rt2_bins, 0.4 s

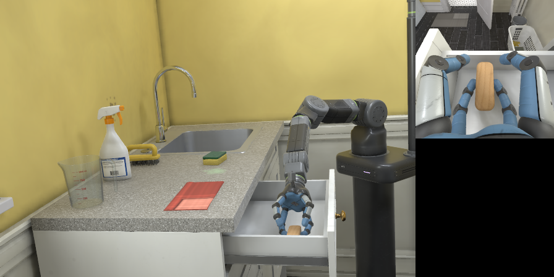R 766 387 833, 59 60 -54, 23 -77 -60, 62, tips 0 -47 147, 47 0 146, 2 31 148, -30 -2 147. Camera 1607 1421 1393, -49 -85 -20, -85 51 -9

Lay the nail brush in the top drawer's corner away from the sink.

0 130 131 109 128 128 128 176 128 128 128 128 128 128 128 128 128 128 128 128
